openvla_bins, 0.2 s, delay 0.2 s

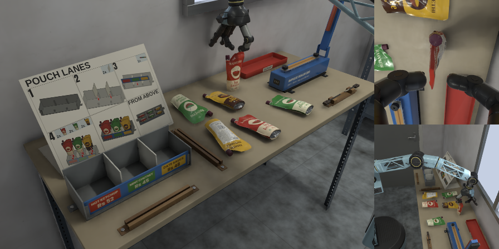R 204 -309 1292, 8 88 47, -59 -34 74, 28, tips 0 -27 157, 30 125 157, 0 25 160, -30 120 161. Base. Camera 642, 0 -83 -56

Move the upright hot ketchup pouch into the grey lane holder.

128 125 125 128 128 128 73 128 128 128 128 128 128 128 128 128 128 127 129 128 128 128
